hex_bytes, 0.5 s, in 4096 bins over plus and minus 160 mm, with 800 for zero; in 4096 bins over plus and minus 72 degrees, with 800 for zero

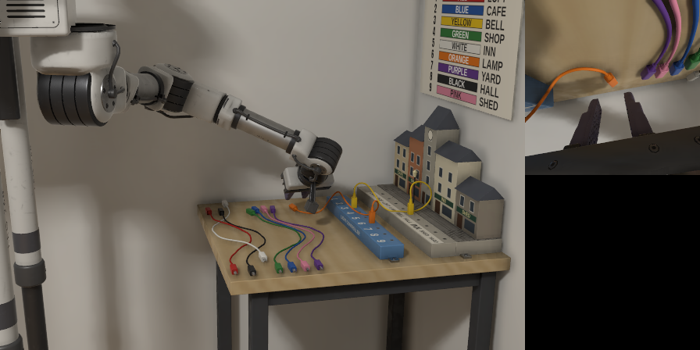R 83 472 1611, -22 60 77, -96 1 -29, 32. Base. Camera 517, 0 25 97, 100 0 0

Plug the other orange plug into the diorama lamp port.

8E28258C278B8067A1C9B800800800
